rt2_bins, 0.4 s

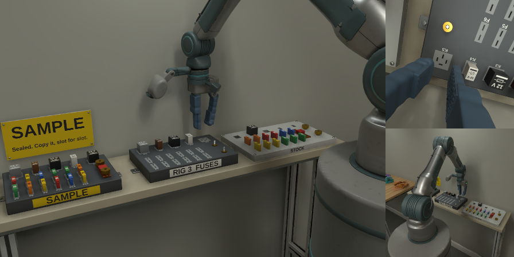R 650 12 69, 0 0 -100, 18 98 0, 24. Base. Camera -322 745 489, 76 -56 -34, -59 -80 -2

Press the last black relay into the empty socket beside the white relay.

0 117 61 128 128 128 128 160 128 128 128
